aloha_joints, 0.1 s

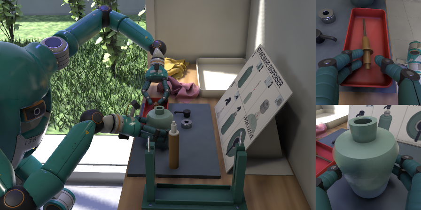R joints 78 45 -48 121 26 -53 134, 559 62 68, 64 67 -38, 73 -69 0, 78, tips 0 -50 145, 12 45 146, -12 46 147. L joints 104 108 -92 109 -28 50 -173, 475 292 44, 17 -73 -66, -97 -23 1, 21, tips 0 20 146, 12 -17 146, -12 -19 147. Torso joints 351. Base. Camera 857 -875 651, -27 85 -45, 96 30 -2
[1.823, 1.882, -1.601, 1.894, -0.483, 0.869, -3.013, 0.17, 0.000, 0.020, 0.146, 0.012, -0.017, 0.146, -0.012, -0.019, 0.147, 1.362, 0.783, -0.831, 2.115, 0.461, -0.934, 2.336, 0.62, 0.000, -0.050, 0.145, 0.012, 0.045, 0.146, -0.012, 0.046, 0.147, 0.351, 0.000, 0.000, 0.000]

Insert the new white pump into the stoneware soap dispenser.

[1.840, 1.894, -1.577, 1.895, -0.494, 0.897, -2.975, 0.17, 0.000, 0.020, 0.146, 0.012, -0.019, 0.146, -0.012, -0.019, 0.147, 1.358, 0.782, -0.834, 2.116, 0.455, -0.938, 2.338, 0.50, 0.000, -0.019, 0.141, 0.012, 0.021, 0.141, -0.012, 0.022, 0.144, 0.351, 0.000, 0.000, 0.000]
